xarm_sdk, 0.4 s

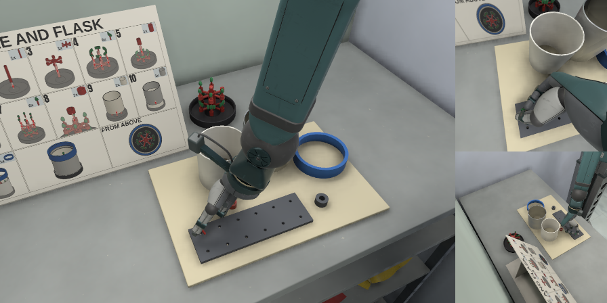R 460 307 26, -9 66 -74, 55 -59 -59, 4, tips 21 21 125, 20 38 112, 5 40 64. Base. Camera 131 447 573, 61 -34 -72, -50 -87 -1
arm.set_servo_cartesian([460.0, 306.6, 26.3, -141.6, -18.2, 29.3])
arm.set_gripper_position(31)
arm.move_thumb(20.7, 20.6, 125.2)
arm.move_index(20.0, 38.2, 112.3)
arm.move_middle(5.5, 40.1, 63.8)
base.move(0.0, 0.0, 0.0)

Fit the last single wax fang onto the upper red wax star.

arm.set_servo_cartesian([461.6, 307.9, 25.9, -141.3, -25.5, 30.2])
arm.set_gripper_position(26)
arm.move_thumb(21.1, 20.5, 125.1)
arm.move_index(20.3, 38.3, 112.6)
arm.move_middle(5.6, 40.6, 63.5)
base.move(0.1, 0.0, 0.0)
